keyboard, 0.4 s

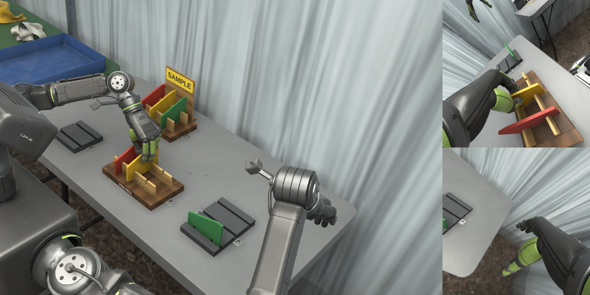R 238 702 677, 0 100 0, 66 0 76, 96, tips 15 -12 123, 21 106 124, 4 106 125, -13 107 122, -28 104 102. L -135 853 1065, 7 100 -7, -71 9 70, 0, tips 15 -38 124, 23 -54 125, 7 -53 125, -10 -43 56, -22 -42 51. Base. Camera 945, 6 60 80, 99 -11 0

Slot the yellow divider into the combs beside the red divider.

L> d1 f15 w1 x1
